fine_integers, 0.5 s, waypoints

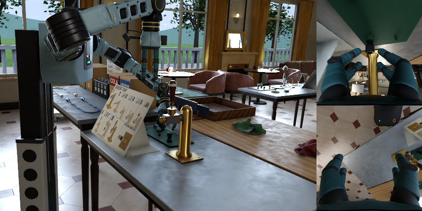R 372 -300 419, 0 0 -100, 0 100 0, 112, tips 19 -66 131, 19 66 131, -19 66 131, -19 -66 131. L 483 210 85, 13 -67 -73, 98 20 0, 36, tips 19 26 131, 19 -26 131, -19 -26 131, -19 26 131. Base. Camera 364 -1348 544, 4 98 -22, 100 -3 4
37225,-30031,41949,-8,-31392,3,11170,1858,-6586,13115,1857,6572,13120,-1857,6571,13121,-1857,-6570,13121,48285,21037,8478,15790,19280,-6212,3571,1868,2633,13096,1857,-2558,13113,-1857,-2576,13124,-1857,2567,13121,0,0,0

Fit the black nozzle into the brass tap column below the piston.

37238,-30017,41949,-8,-31405,10,11170,1858,-6583,13116,1857,6567,13123,-1857,6567,13122,-1857,-6567,13123,48514,20861,3989,15791,19276,-6215,3590,1841,2654,13107,1857,-2575,13115,-1857,-2599,13129,-1857,2590,13125,2,-2,0
